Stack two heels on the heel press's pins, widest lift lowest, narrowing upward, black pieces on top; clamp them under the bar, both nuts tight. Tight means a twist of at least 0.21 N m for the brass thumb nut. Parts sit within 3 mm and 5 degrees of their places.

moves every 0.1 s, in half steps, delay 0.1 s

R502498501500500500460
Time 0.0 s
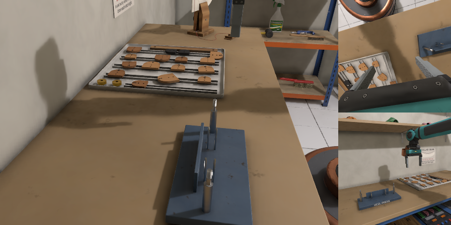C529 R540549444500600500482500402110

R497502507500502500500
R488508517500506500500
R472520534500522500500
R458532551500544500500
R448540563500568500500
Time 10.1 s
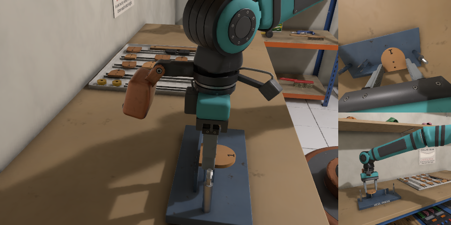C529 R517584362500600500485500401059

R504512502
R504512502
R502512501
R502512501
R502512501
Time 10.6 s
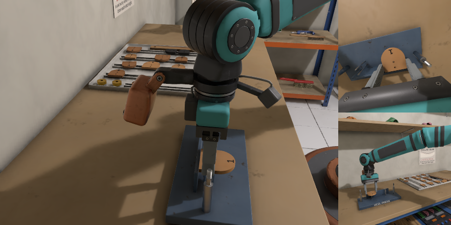C529 R517588361500600500485500401059

R502512501
R502512501
R501512503
R501512503
R503512503
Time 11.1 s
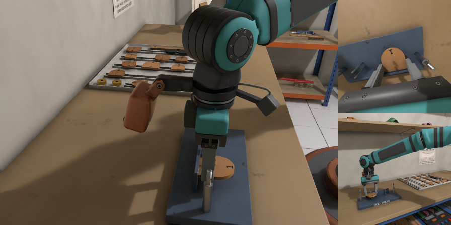C529 R517591361500600500485500401059

R502512501
R502512501
R502512501
R502512501
R502512501
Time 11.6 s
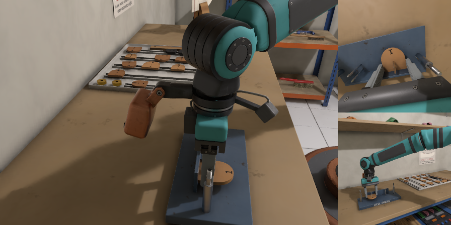C529 R517594361500600500485500401059

R502512501
R504512502
R503512503
R501512503
R501510503
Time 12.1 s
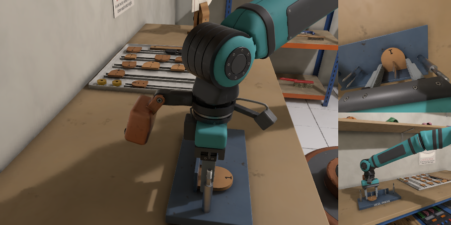C529 R517597362500600500485500401059

hold
hold
hold
R502498501500500500511
hold
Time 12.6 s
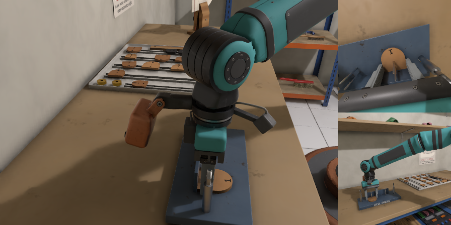C529 R517598362500600500485500401063

R502498501
hold
R504488502
R504472502
R502444501
R502412501
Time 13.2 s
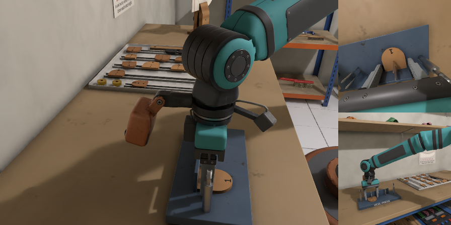C529 R517595362500600500485500401070

R498382514500496500500
R495364537500488500500
R486376577500480500500
R476414618500470500500
R469456650500464500500
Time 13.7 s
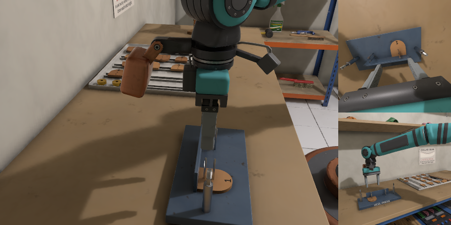C529 R515572371500600500494500400070

R465484668500458500500
R466492673500456500500
R465496675502452501500
R465496675502448501500
R465498675502446501500
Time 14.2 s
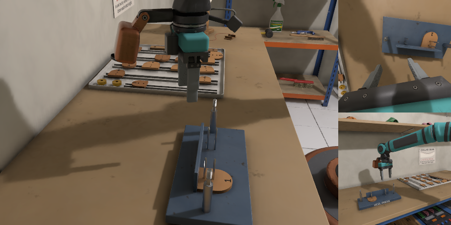C529 R507571405500600499526499403070

R465498675502444501500
R465498675502442501500
R463498674502442501500
R463498674500442500500
R462500676500442500500
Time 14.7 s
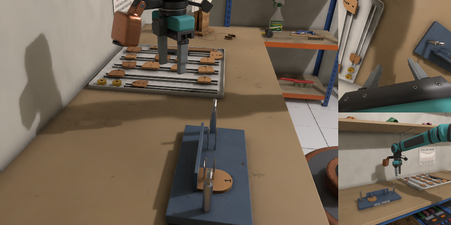C529 R499570440500600500562500421070

R464500676500442500500
R465502675502444501500
R465506675502446501500
R466512673502448501500
R464520672502450501500
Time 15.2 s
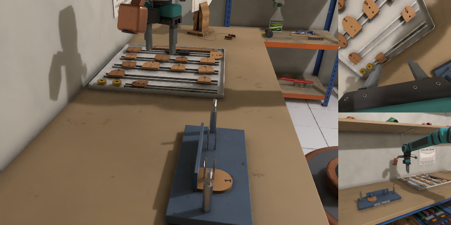C529 R492572475500600499587499451070

R465532670502454501500
R464546666502458501500
R470564648502464501500
R476580620502470501500
R483582584502480501500
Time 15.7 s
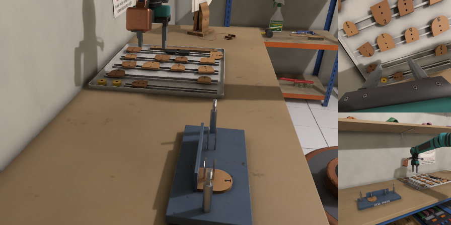C529 R485582507500600499598500479070

R490574548503488499500
R495552522
R499528506
hold
hold
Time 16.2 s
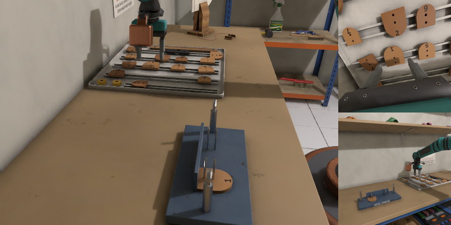C529 R483593513501600500599499484070

hold
hold
hold
hold
R502498496
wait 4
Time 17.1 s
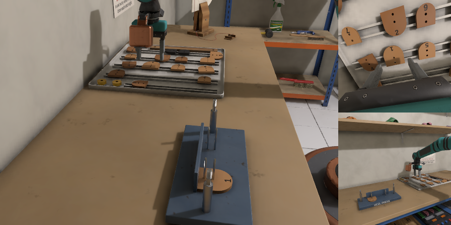C529 R483593513500600500599500484070

R502510501
R502524501
R502534501
R502534501
R503524499
R503516499
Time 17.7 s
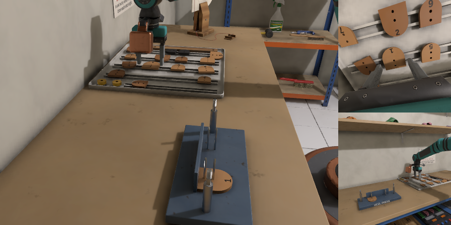C529 R483599513501600500599500484070

R501508498499500502500
hold
hold
hold
R503496499500500500484
hold
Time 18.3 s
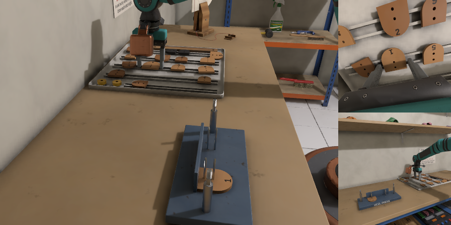C529 R483600513500600500599500484070

hold
R502498501500500500492
R502494501
R502482501
R502462496
R506432487500506500500
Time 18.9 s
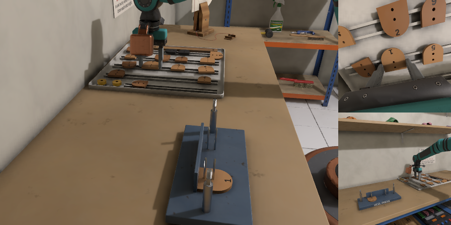C529 R483599513500600500599500484059

R508408471500514500500
R520392439500524500500
R528392405500534500500
R538408373500544500500
R545426354500550500500
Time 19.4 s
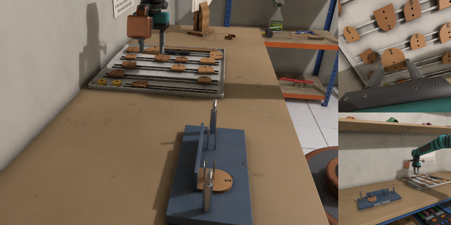C529 R486581503500600500595500470059

R550448343500556500500
R551462339500558500500
R550472336500562500500
R550482336498564499500
R551488334497566501500
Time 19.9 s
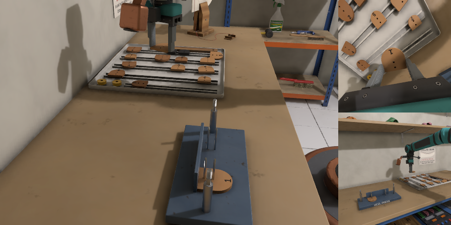C529 R496571471500600501576501435059

R553494335497568501500
R553496335499568502500
R551498334500566500500
R551498334498564499500
R551498334498562499500
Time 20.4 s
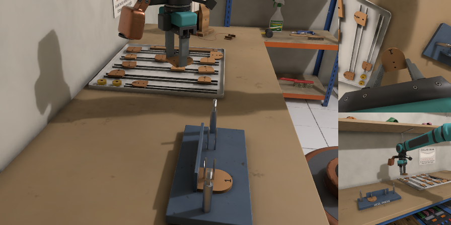C529 R506570438500600501538501407059

R553496335497560501500
R553496335499556502500
R552500337497552501500
R550508343498544499500
R542532365498534499500
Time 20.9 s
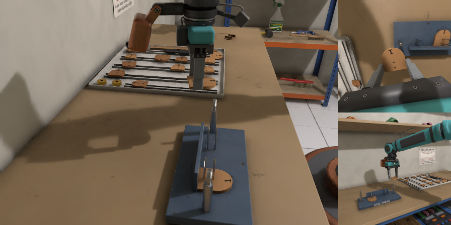C529 R516571404499600501498501400059

R532554396498524499500
R521564437
R511558470
R507536490
hold
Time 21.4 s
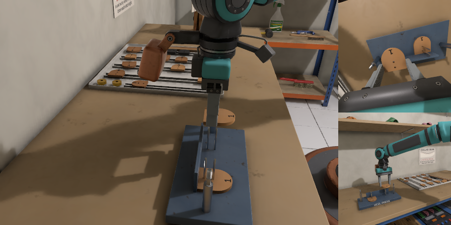C529 R521581387500600500484500401059

R502502501
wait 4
R503498503
hold
hold
R501496503
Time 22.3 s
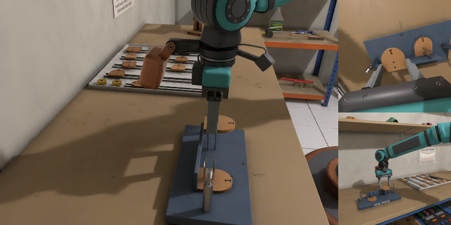C529 R522583387500600500484500401059

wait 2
R502498501
R502500501
R502504501
R502508501
R502512501
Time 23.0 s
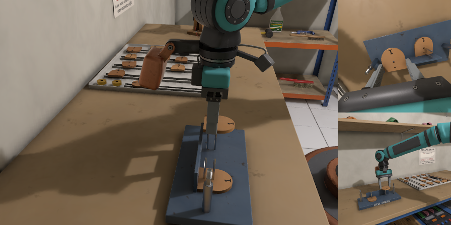C529 R521583387500600500484500401059

R502512501
R503512503
R503512503
R503512503
R502512501
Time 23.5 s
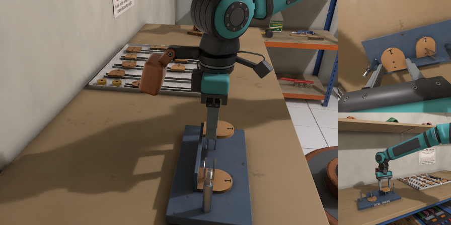C529 R521587387500600500484500401059

R502512501
R502512501
R502512501
R502512501
R501512503
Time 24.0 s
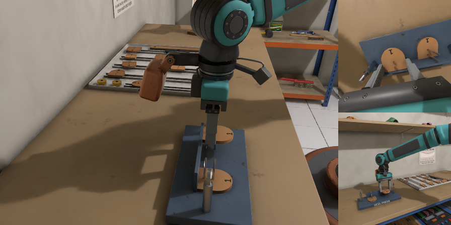C529 R521590387500600500484500401059

R503512503
R503512503
R502512501
R502512501
R502512501
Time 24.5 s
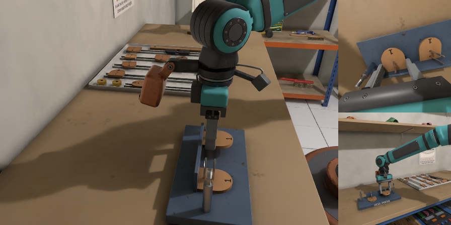C529 R521593387500600500484500401059

R502512501
R502512501
R502512501
R501512503
R501512503
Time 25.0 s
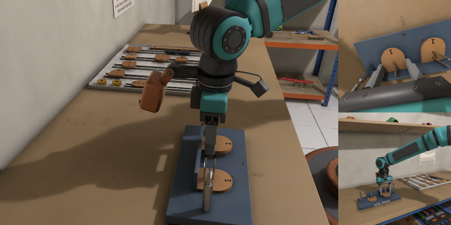C529 R521596387500600500484500401059

R501512503
R502510501
hold
hold
hold
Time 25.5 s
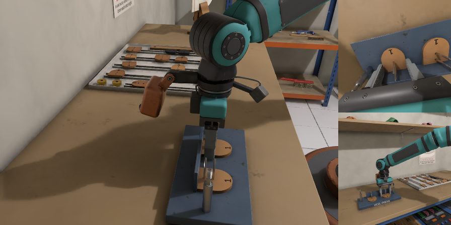C529 R521598387500600500484500401059

R502498501500500500510
R502498501500500500508
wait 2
R503494503
R503482503
R501462503
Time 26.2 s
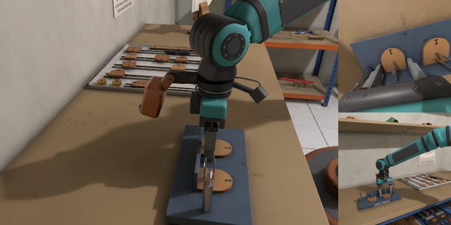C529 R521598387500600500484500401067

R502428501
R500396504500502500500
R498372525500508500500
R494366554500516500500
R485396598500524500500
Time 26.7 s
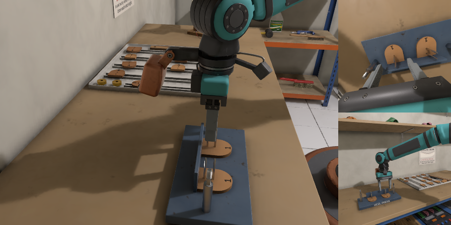C529 R521581389500600500482500402067

R480436635500532500500
R474472663500538500500
R472490673500544500500
R471496675502546501500
R471498675502550501500
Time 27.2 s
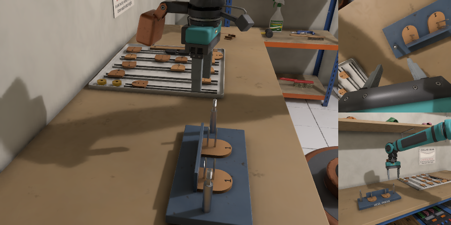C529 R516570417500600499459499409067

R472498678503552499500
R472498678503554499500
R472498678503556499500
R470500677502558501500
R470500677502558501500
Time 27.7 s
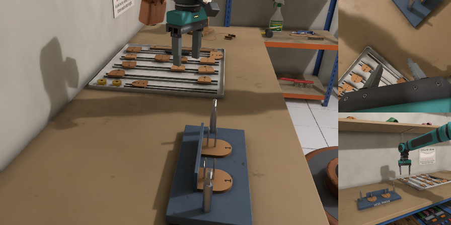C529 R510570452501600499429500430067

R470500677502558501500
R470502677502558501500
R470502677502558501500
R470506677502556501500
R470512677503554499500
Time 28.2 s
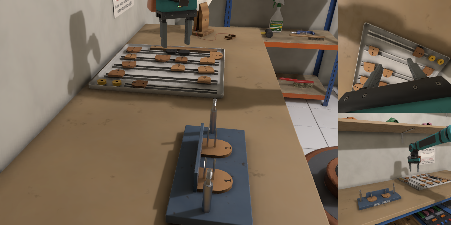C529 R503570487500600499407499465067

R471518675503550499500
R472528673503546499500
R472542669503542499500
R473558661502540501500
R477576636502534501500
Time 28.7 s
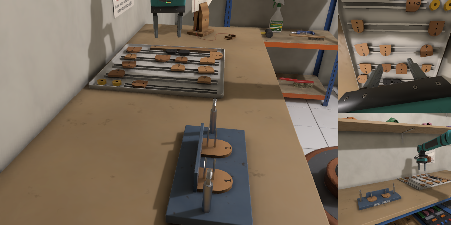C529 R497575522500600499400500498067

R482586606502526501500
R491580566502516501500
R494566534
R499540513
hold
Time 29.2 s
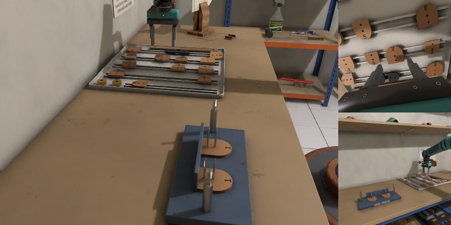C529 R494591540500600499401500512067

hold
hold
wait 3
R501498494
hold
hold
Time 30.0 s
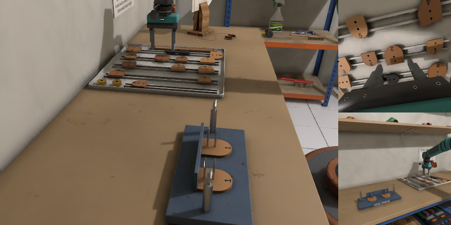C529 R494592540500600500401500512067

hold
hold
R501512498
R500526496500502500500
R500536496
R502534496
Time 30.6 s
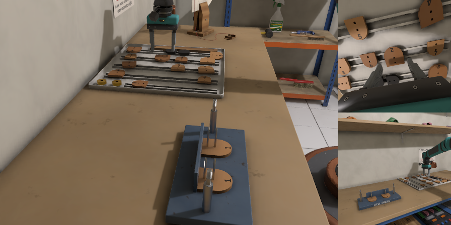C529 R493595540500600500401500513067

R501524498
R501514498
R501508498
hold
hold
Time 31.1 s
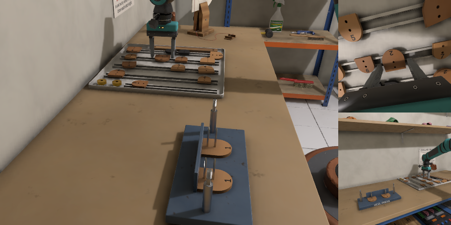C529 R493600540500600500401500513067

hold
hold
R503496499500500500484
hold
hold
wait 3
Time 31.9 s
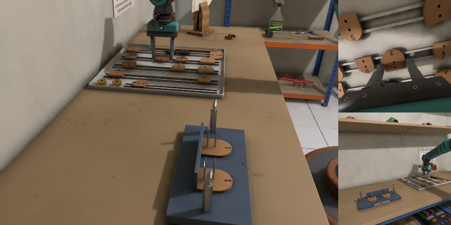C529 R493600540500600500401500513056

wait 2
R501488498500500500492
R501472498
R502446490500498500500
R503416477502492501500
R507394450502486501500
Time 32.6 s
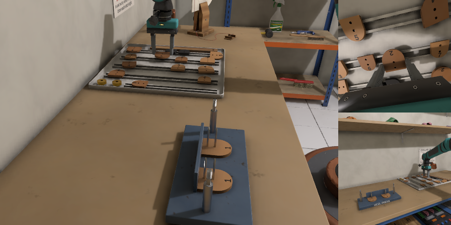C529 R493594539500600500401500512056

R512386413500478500500
R516398378500472500500
R521416352500468500500
R524440336500464500500
R526456328498460499500
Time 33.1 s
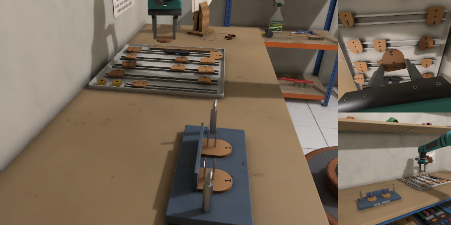C529 R496575516500600501400500493056

R524470325498458499500
R523480324498456499500
R523486324498454499500
R525492323498452499500
R525496323498450499500
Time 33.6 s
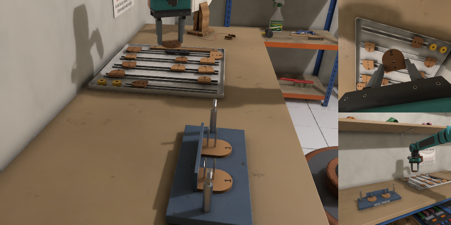C529 R501570480500600501407500463056

R525498323498448499500
R525498323497448501500
R525500323497448501500
R525500323497450501500
R523498322498450499500
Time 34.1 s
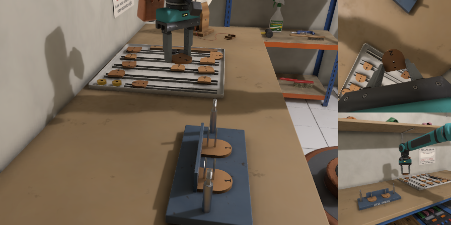C529 R506570444500600501427501432056

R523498322498450499500
R523498322498452499500
R524498325497452501500
R524498325497454501500
R524500325497458501500
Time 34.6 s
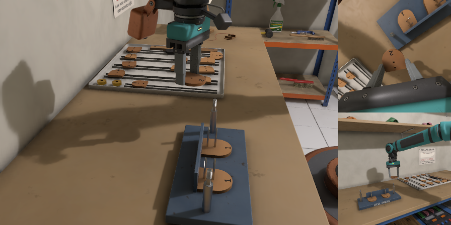C529 R511570409500600501454501411056

R524500325498460499500
R525500323498464499500
R524502325498466499500
R523520339498472499500
R519546368498478499500
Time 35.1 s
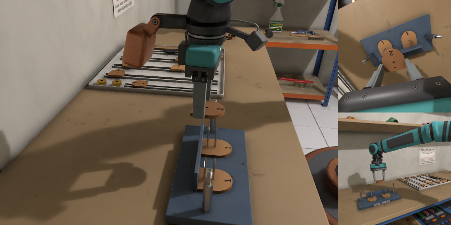C529 R516571373500600501478501402056

R512564407
R507566449
R503550477497498501500
hold
R503508499
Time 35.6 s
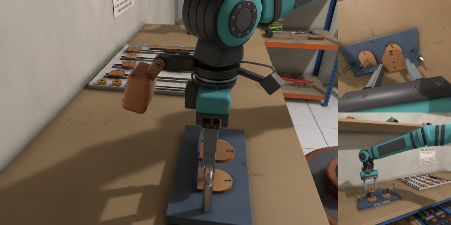C529 R517582361500600500484500401056

hold
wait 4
R503498503
R502498505
hold
hold
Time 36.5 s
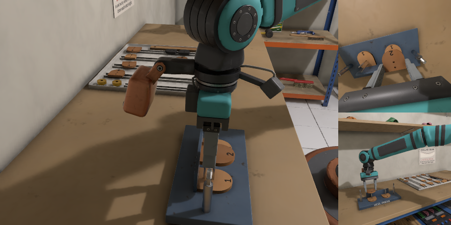C529 R517583361500600500484500401056

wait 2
R502498501
R502500501
R502506501
R502508501
R502510501
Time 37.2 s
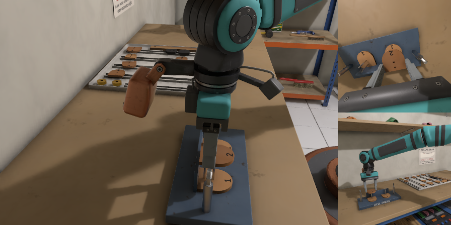C529 R517584361500600500484500401056

R502510501
R504512502
R504512502
R504512502
R501512503
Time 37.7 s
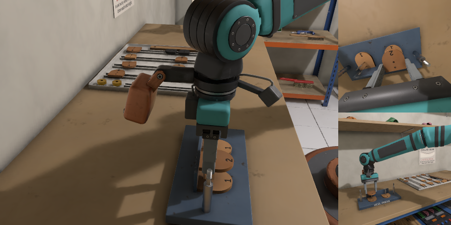C529 R517587361500600500484500401056

R501512503
R501512503
R502510501
R502510501
R502510501
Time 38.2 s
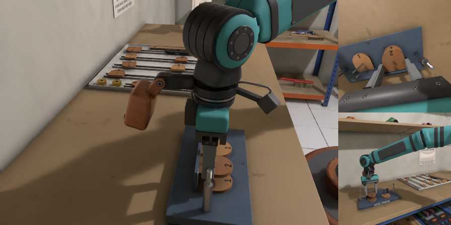C529 R517590361500600500484500401056

R502512501
R504512502
R504512502
R502512501
R502512501
